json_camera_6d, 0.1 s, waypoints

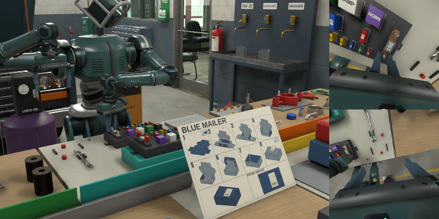R -430 -90 1352, 0 96 28, -84 16 -52, 110. L -233 82 1531, 0 96 29, -69 21 -69, 17. Base. Camera 1431, 0 -96 -29
{"right": {"position": [-0.430, -0.090, 1.352], "rotation": [0.544, 0.237, -0.805, -0.839, 0.158, -0.520], "gripper": 0.110}, "left": {"position": [-0.233, 0.082, 1.531], "rotation": [0.722, 0.198, -0.663, -0.692, 0.212, -0.690], "gripper": 0.017}, "base": [0.000, 0.000, 0.000]}

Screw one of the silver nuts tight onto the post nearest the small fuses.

{"right": {"position": [-0.430, -0.090, 1.352], "rotation": [0.544, 0.237, -0.805, -0.839, 0.158, -0.520], "gripper": 0.110}, "left": {"position": [-0.234, 0.082, 1.531], "rotation": [0.878, 0.136, -0.459, -0.479, 0.257, -0.839], "gripper": 0.010}, "base": [0.000, 0.000, 0.000]}
